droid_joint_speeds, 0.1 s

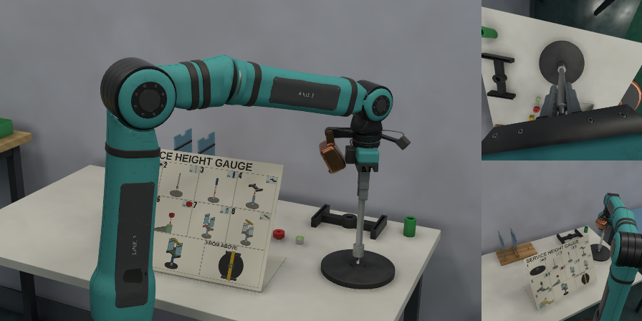R joints 39 1 102 0 77 -150, 526 -379 207, 0 0 -100, -93 -36 0, 15. Camera -1015 -723 840, 87 37 -34, 39 -92 0

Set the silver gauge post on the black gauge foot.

[0.00, 0.01, 0.04, 0.00, -0.04, 0.00, 1.00]
